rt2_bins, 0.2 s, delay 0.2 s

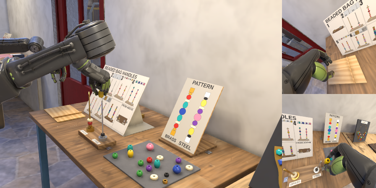R 476 -128 243, 19 23 -95, 74 -68 -1, 9, tips 15 30 124, 15 63 126, 6 45 64, -10 42 57, -22 41 52. L 522 331 207, 1 0 -100, -99 -17 -1, 25, tips 15 -27 125, 23 -67 125, 6 -66 126, -10 -40 66, -21 -39 60. Base. Camera -145 -1018 547, 66 70 -27, 73 -69 2

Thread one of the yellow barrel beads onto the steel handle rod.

0 133 134 128 128 128 128 255 128 128 128 128 128 128 128 128 128 128 128 128 128 128 128 128 128 128 128 128 128 189 128 128 128 128 128 128 128 128 128 128 128 128 128 128 128 128 128 128
